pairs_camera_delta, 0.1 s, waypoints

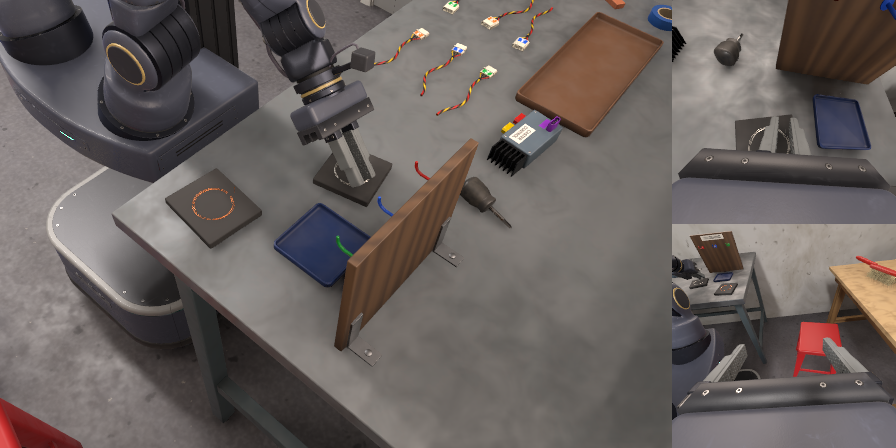R -719 -226 745, 62 78 6, -66 56 -49, 110. L 35 -71 847, 42 88 23, -65 47 -60, 15. Camera 1464, 7 -60 -80

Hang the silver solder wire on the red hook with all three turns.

R: position x=+0 y=+0 z=+0 | L: position x=+2 y=+6 z=+3 rotation rx=-0.3 ry=+0.3 rz=+0.2
